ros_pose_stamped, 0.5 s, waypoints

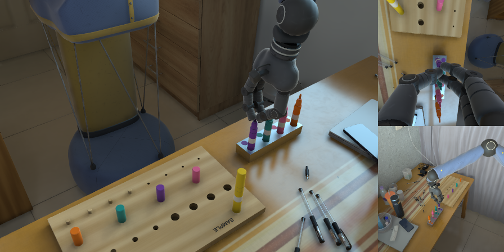R 871 65 144, -15 -7 -99, -99 -4 15, 0, tips 0 -7 175, 15 8 178, -15 4 176. Base. Camera 1369 -461 686, -65 42 -64, 54 84 0
pose: {position: {x: 0.8708, y: 0.0650, z: 0.1436}, orientation: {x: 0.719, y: -0.690, z: -0.030, w: 0.078}}
gripper: {position: 0.0000}
thumb: {thumb_x: 0.0000, thumb_y: -0.0068, thumb_z: 0.1752}
index: {index_x: 0.0152, index_y: 0.0078, index_z: 0.1778}
middle: {middle_x: -0.0152, middle_y: 0.0040, middle_z: 0.1760}
base: {forward: 0.0000, left: 0.0000, turn_left: 0.000}

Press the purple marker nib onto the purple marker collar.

pose: {position: {x: 0.8703, y: 0.0651, z: 0.1339}, orientation: {x: 0.719, y: -0.690, z: -0.030, w: 0.078}}
thumb: {thumb_x: 0.0000, thumb_y: 0.0053, thumb_z: 0.1692}
index: {index_x: 0.0152, index_y: -0.0057, index_z: 0.1721}
middle: {middle_x: -0.0152, middle_y: -0.0043, middle_z: 0.1726}
